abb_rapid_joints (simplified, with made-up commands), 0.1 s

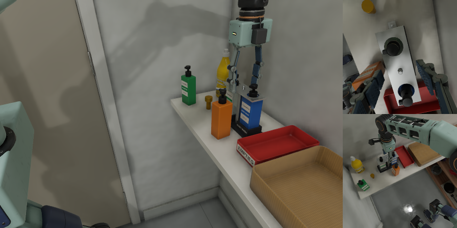R joints -7 57 3 57 -3 66 -72, 677 103 151, 0 0 -100, 99 -13 0, 67. Torso joints 352. Camera 213 -367 421, 36 79 -50, 89 -44 -6
MoveAbsJ [-7.4,57.0,3.5,57.1,-3.1,66.0,-71.9], v10, fine, tool0;
g_MoveTo 67.4;
Set_torso [351.9];

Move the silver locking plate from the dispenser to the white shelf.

MoveAbsJ [-7.4,57.2,3.4,57.2,-3.0,65.6,-71.5], v40, fine, tool0;
